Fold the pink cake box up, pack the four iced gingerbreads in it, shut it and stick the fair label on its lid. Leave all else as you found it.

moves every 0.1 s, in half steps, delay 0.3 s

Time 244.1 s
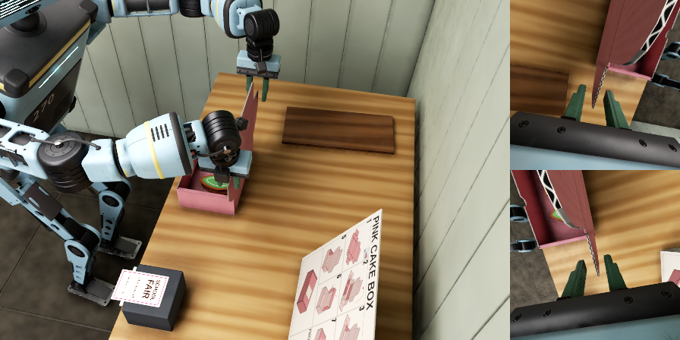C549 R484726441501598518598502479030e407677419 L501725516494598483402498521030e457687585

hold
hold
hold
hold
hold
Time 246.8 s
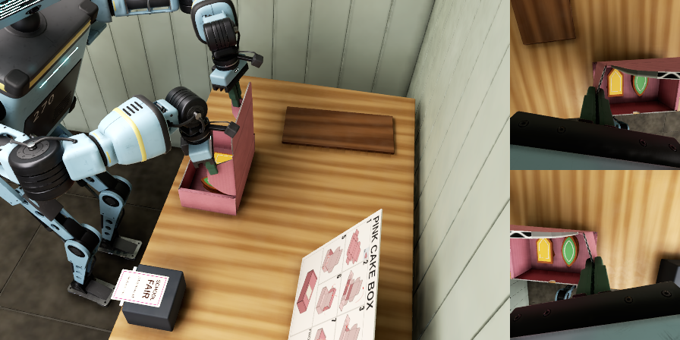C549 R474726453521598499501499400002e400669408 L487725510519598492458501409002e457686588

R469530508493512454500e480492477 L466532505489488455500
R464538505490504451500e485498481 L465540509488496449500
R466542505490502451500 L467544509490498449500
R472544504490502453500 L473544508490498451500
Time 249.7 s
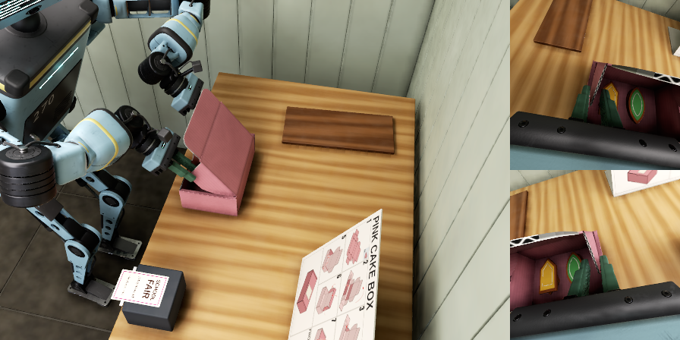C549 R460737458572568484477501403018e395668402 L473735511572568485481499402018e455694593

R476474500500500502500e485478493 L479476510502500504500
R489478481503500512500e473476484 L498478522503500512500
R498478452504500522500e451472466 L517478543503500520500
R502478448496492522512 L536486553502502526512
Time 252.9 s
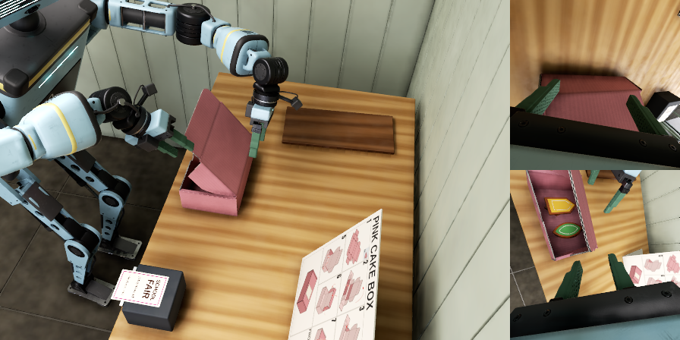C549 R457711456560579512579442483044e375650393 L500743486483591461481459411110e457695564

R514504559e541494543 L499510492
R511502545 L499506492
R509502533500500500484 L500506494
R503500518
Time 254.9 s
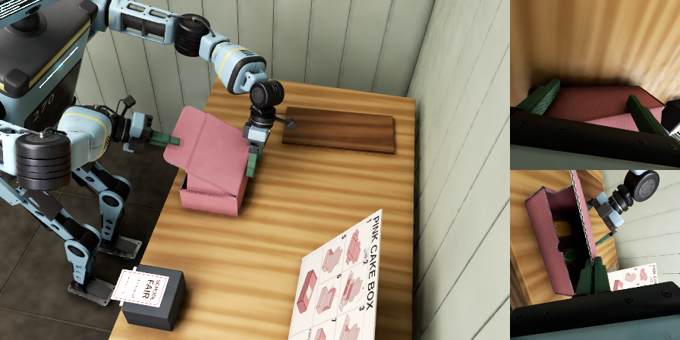C549 R449730480591541506541409491002e401667410 L498760484483591461481458411110e455703562

R522488494488502449500
R518502495485502437500e530588524
R514512495485504433500e531598534
R508518495485502433500e525594540
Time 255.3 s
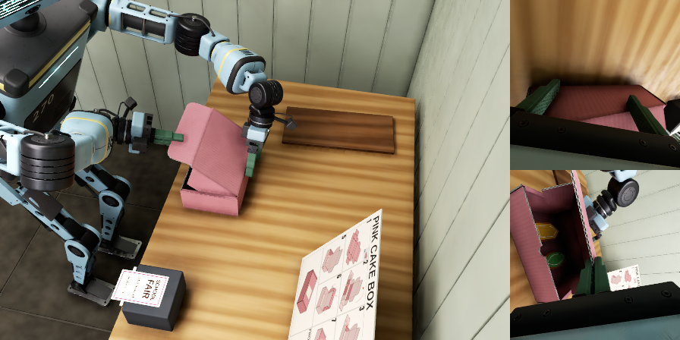C549 R453726479597522505523403495002e402669411 L498760484483591461481459411110e455703563

R508520497485502435500e508606523
R504516500491502455500e492590503
R498508498497502488500e487544489
R498492498504502524500e477506462
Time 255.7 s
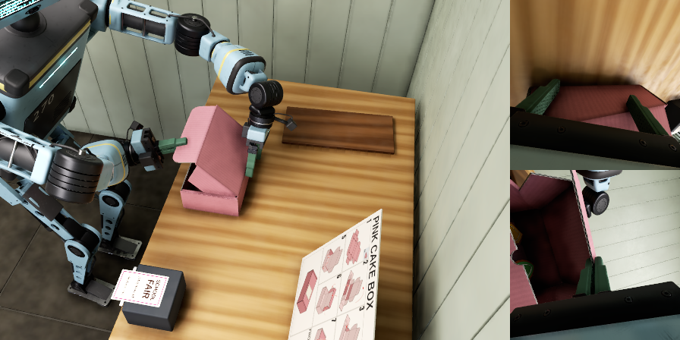C549 R456728478598480505480402504002e408687418 L498760484483591461480459411110e455703563

R496482498510502551500e461494435
R498478498515502565500e461478435
R500476498515502567500e466468448
R500482500512500555516e473476462
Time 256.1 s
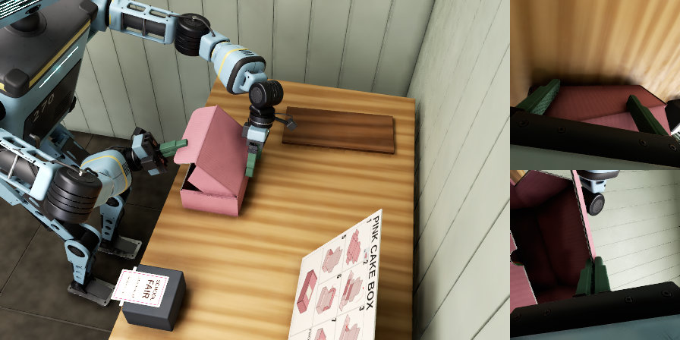C549 R456728478597475504475403505002e404698414 L498760484483591461481459411110e455703563

R500488500509500535500
R490492501505500520519
R476486500503500512500
R466486507503504520500e502492502
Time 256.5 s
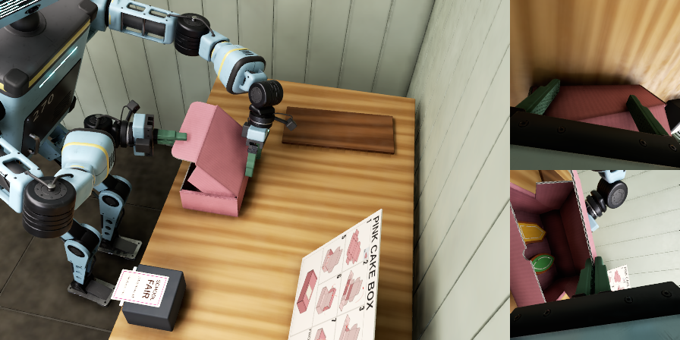C549 R455724478598519504519402496010e397693402 L498760484483591461481458411110e455703563

R462488523505510538500
R466486533506510548518
R490472525505506546500
R515460511505504542536
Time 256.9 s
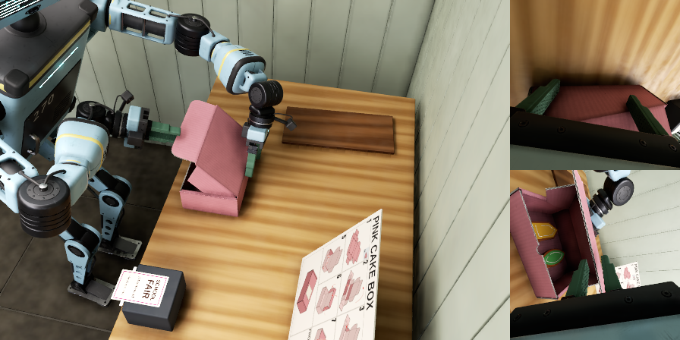C549 R450721479594534502534406492022e396690401 L498760484483591461481459411110e455703563

R532456504508504548500
R544462505510502551500
R550480502512500549500
R552498498509500543500
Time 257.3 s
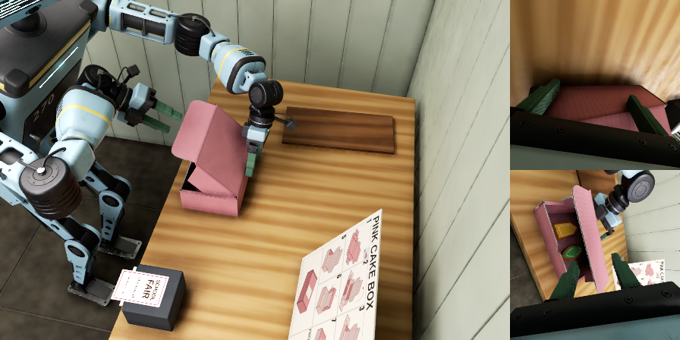C549 R449714483577564500563423487061e400683406 L498760484483591461481459411110e455703563

R544506495506500532500
R528506498504500522500
R514502499
hold
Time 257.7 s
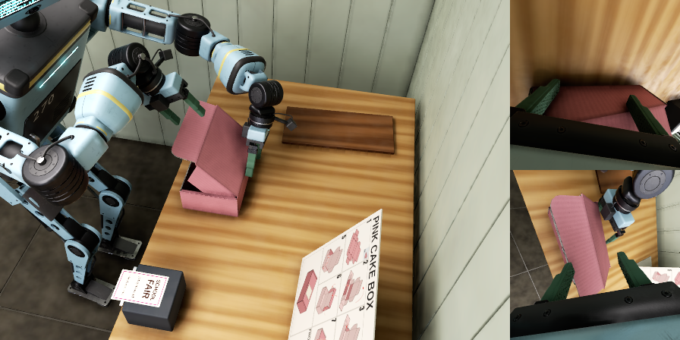C549 R460711483551586504585451482072e403678411 L498760484483591461481459411110e455703563

hold
hold
hold
R500510496 L502500498500498500500
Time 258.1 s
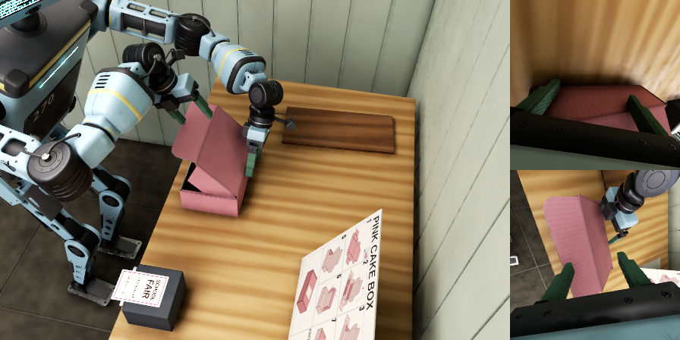C549 R463711483545589505588457482072e404678413 L498760484483591461481459411110e455703563

R500522494 L502500496
R496530496500500502500
R494534498502500506500e498514494
R496542500503500510500e500516498
R500548500503500512500
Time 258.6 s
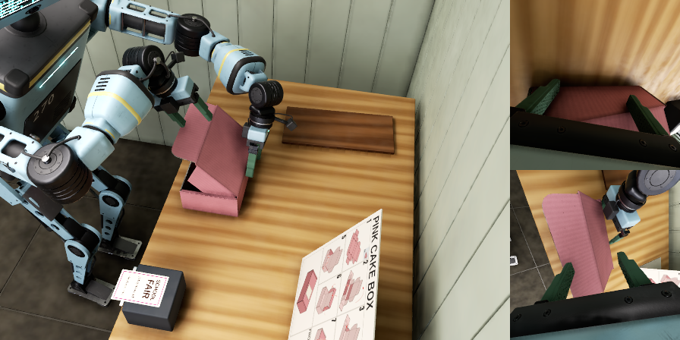C549 R463714482545589505588457482072e404679412 L498760484483591461482459411110e455703563

R506548500503500512500
R510546499501500512500
R514544497501500512500
R518540497503500512500
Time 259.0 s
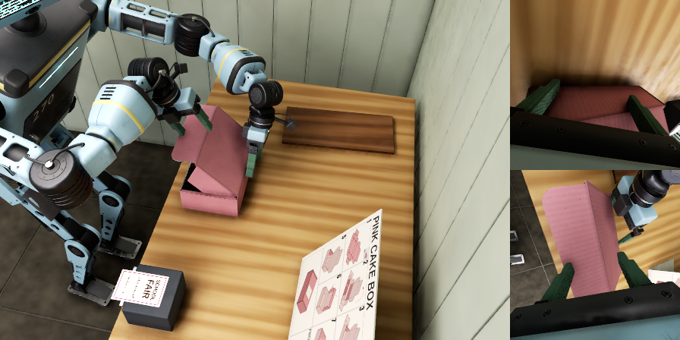C549 R462722482539592507591463481072e404683412 L498760484484591461482459411110e455703562

R522536494503500512500
R522532496503500510489 L500502498500500500500
R512524497500500502500
R498516500500500496485
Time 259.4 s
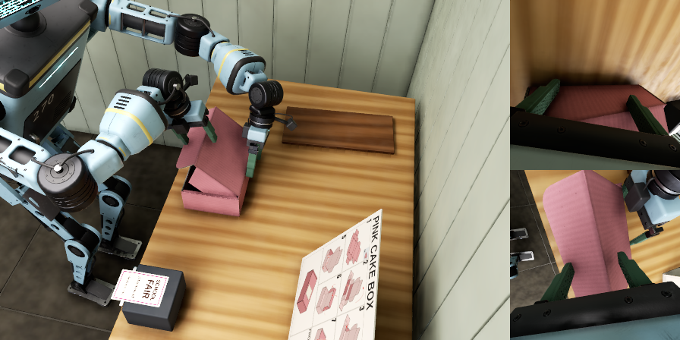C549 R464732482529595508594473481072e405688414 L498760484484591461482459411110e455703562

R496514500500500500500
R502516500502500506500
R504520500503500510497
R502522500
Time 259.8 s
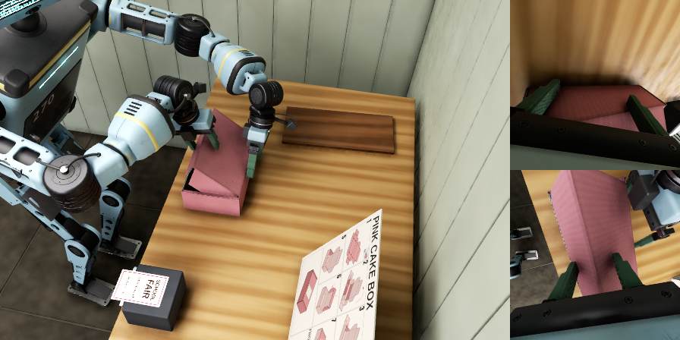C549 R466737482526596509595476480057e406691415 L498760483484591461482459411110e455703562

R500524498498500494500
R498528498495500482500
R498532498494500478500e489510483
R496530498497500480519e489510483
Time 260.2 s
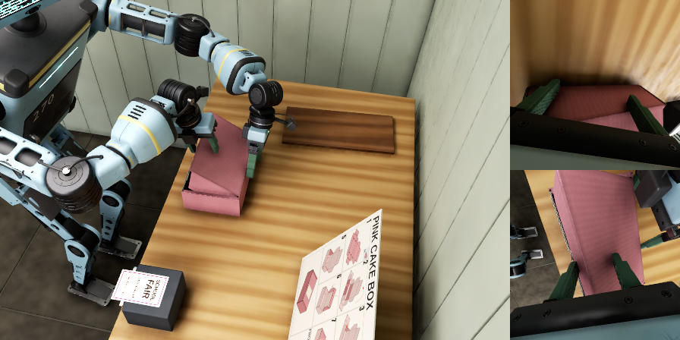C549 R466740482521597510596481480055e406693416 L498760483484591461482459411110e455703562

R488524501500500498500e496508494
R480518503503500520521
R482514505506500522500
R484520505505500518500
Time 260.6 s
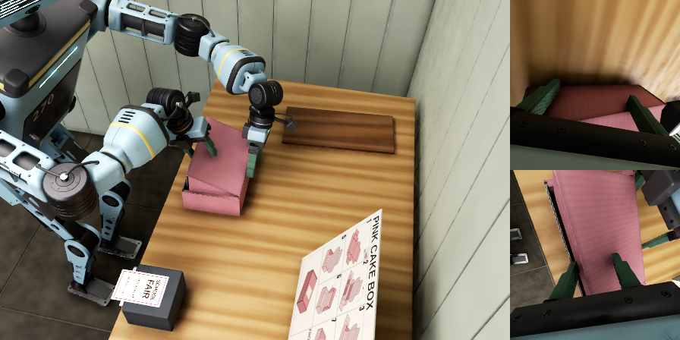C549 R465744482533594507593469481055e404695413 L498760483484591461482459411110e455703562

R488522503503500516500 L504500500
R492524503503500516500 L508498499
R496524502 L510488497
R498520500 L510478497
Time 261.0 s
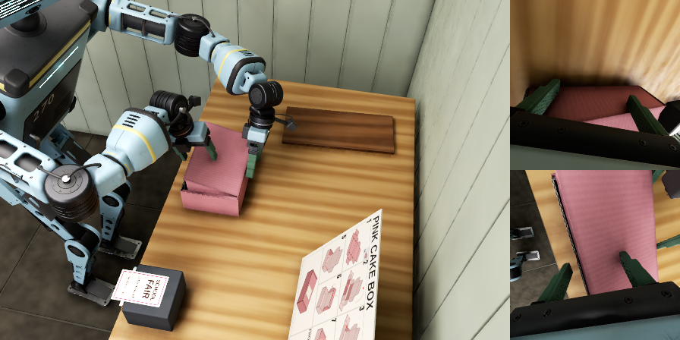C549 R461748482523597510596479480079e405697414 L498760483484591461482459411110e455703562

R498512500 L512462505
R498504500500500502500 L511450515
R496488498 L509446519
R494470496500500502460 L506444522500500500460
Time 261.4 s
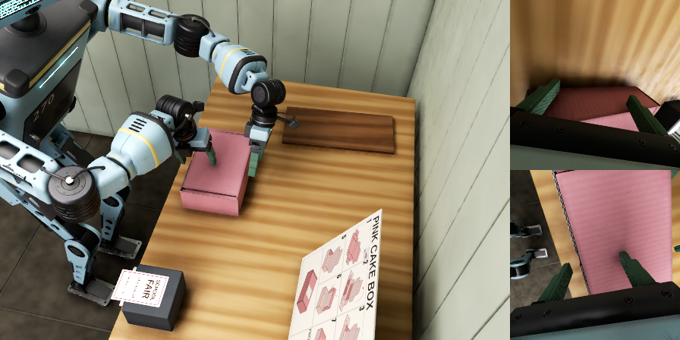C549 R461753483517598511597485480078e405699415 L500758483484591461482458411110e455702560

R491448489500500500460 L505430534502504498460
R491440481498500498460 L501422546505512492460e509452543
R493450456495500492500 L494446561515532481460
R495464430491502489500 L485478571522550472460
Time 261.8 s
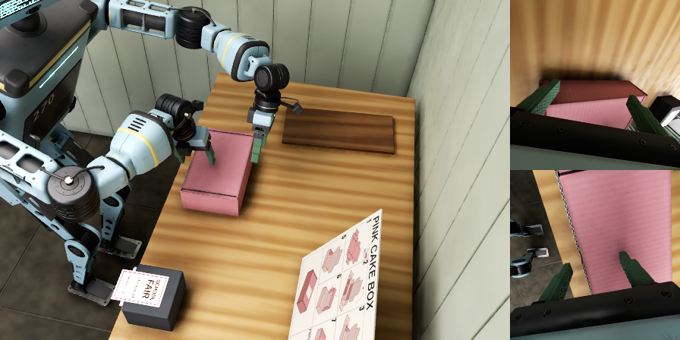C549 R460750482516598511597486480070e405698415 L502746487484591461482459411103e456697564

R496476416491502489500e462476445 L484494575526556468460
R498478416491502487500 L486494575528558466460
R498480416489502487500 L486494575527558464468
R498478416489502487500 L485494573528558466500e491476565
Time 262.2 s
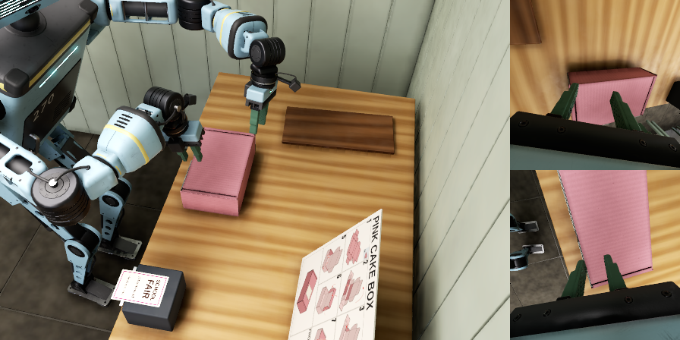C549 R458739473521597507596480480030e401692407 L501735500490596474457472414046e458689575

R498480420489502487500 L487492571526558466500e489474563
R498482424491502487500 L489492569526556466500
R499484434491502491500 L489492563524552470500
R498486444493502492500 L490494553522544474500
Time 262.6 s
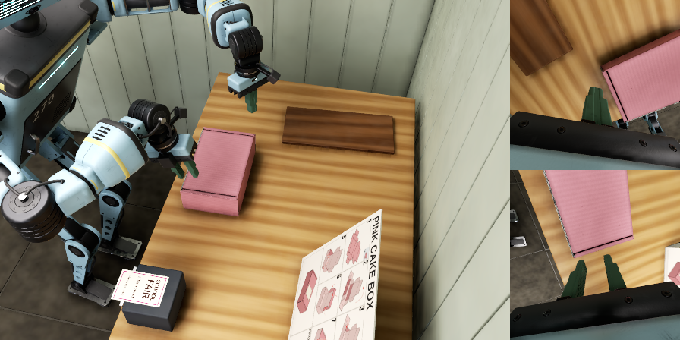C549 R458735454531595500593469481030e391689396 L498734516510599494420504440000e457684589

R501488456493502492500 L493494541516534479500
R499492466496502494500 L494496529511526485500
R501496482 L497498516507514491500
hold
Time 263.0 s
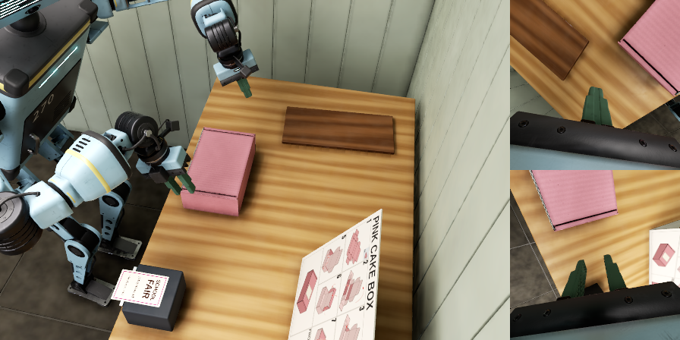C549 R457731439539592494590461481030e382687388 L495732530533594503408533478000e453681603

hold
hold
B500500499
B498501490
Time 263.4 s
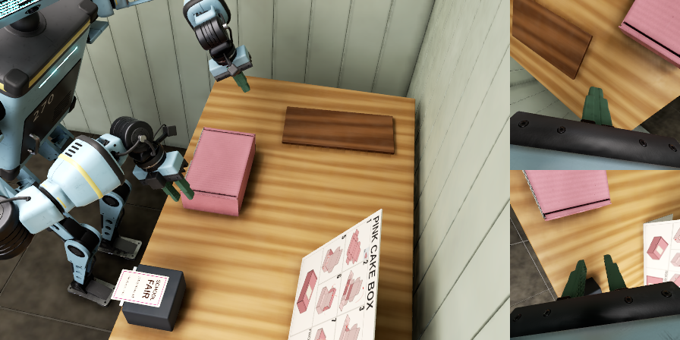C549 R457730435541591492589458482030e380687386 L494731534541591504409541491000e451680607

R500500498 B495502474
R498500498 B493503457
B491504445
B489505439
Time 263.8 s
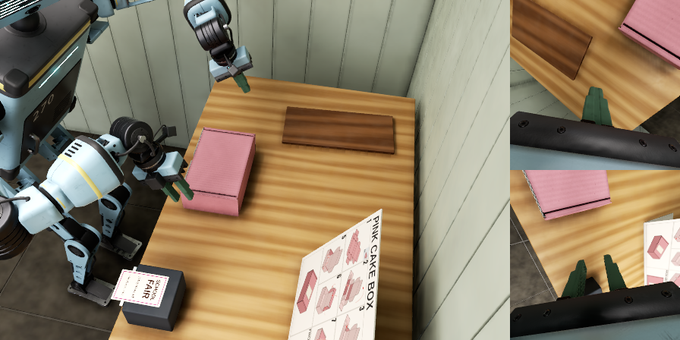C549 R456730434541591491589458481030e378687386 L495731533541591504409541492000e452680606

L500500502 B489505438
B490504443
B492503454
B495502470
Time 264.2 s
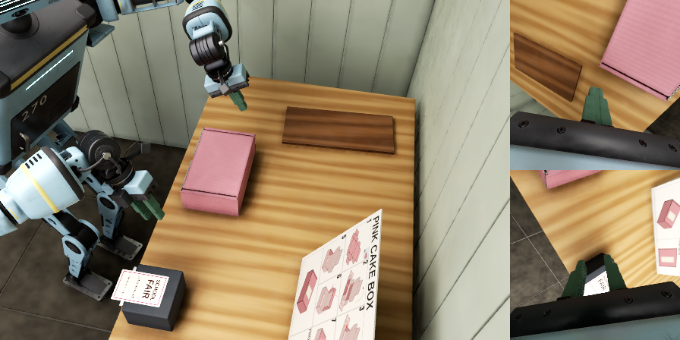C549 R438730419539591485585458467030e353687385 L491731511541591497409541506000e461680590

B498501487
hold
hold
hold
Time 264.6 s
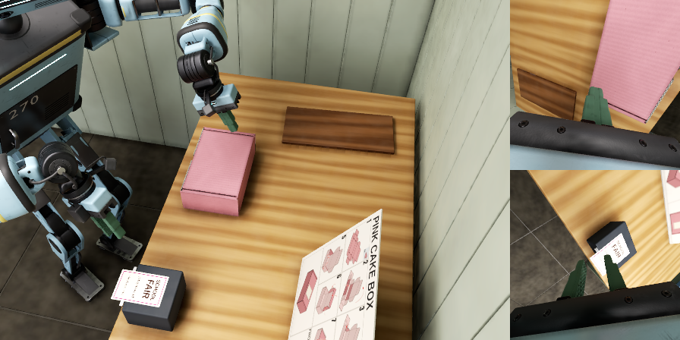C549 R421730410537591480579458456030e331687387 L486731493540591492411541518000e467680575

hold
R493504490495496488500
R484510479490490477500
R474516470488486467500
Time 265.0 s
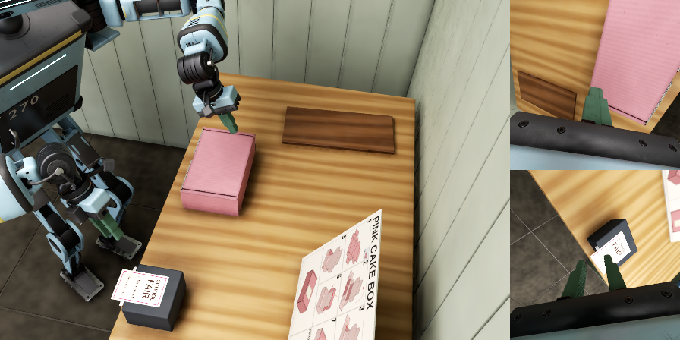C549 R420730409537591479579458455030e331687387 L486731492540591492411541519000e467680575

R469518464485482459500
R467520462481480455500
R465518462480480453500
R468514468483482457500
